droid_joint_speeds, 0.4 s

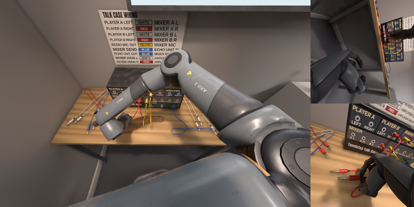R joints 93 14 -105 90 -125 77 -30, 463 90 850, 14 21 -97, 80 -60 -1, 0, tips 16 33 108, 24 48 109, 6 44 69, -13 41 62. L joints -53 24 -25 74 -28 67 129, 85 146 736, 21 -96 19, -87 -9 49, 12, tips 17 -26 108, 26 -66 109, 6 -44 75, -13 -40 66. Torso joints 691. Base. Head -16 52. Camera 122 -21 1439, 59 -17 -79, -28 -96 0

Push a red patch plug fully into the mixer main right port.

[0.00, -0.30, 0.17, 0.04, 0.21, 0.50, 0.48, 1.00, 0.000, 0.000, 0.000, 0.000, 0.000, 0.000, 0.000, -0.002, 0.004, 0.000, 0.000, 0.000, 0.00, 0.00, 0.00, 0.00, 0.00, 0.00, 0.00, 0.87, 0.000, 0.000, 0.000, 0.000, 0.000, 0.000, 0.000, 0.000, 0.000, 0.000, 0.000, 0.000, 0.000, 0.000, 0.000, 0.000, 0.00, 0.00]
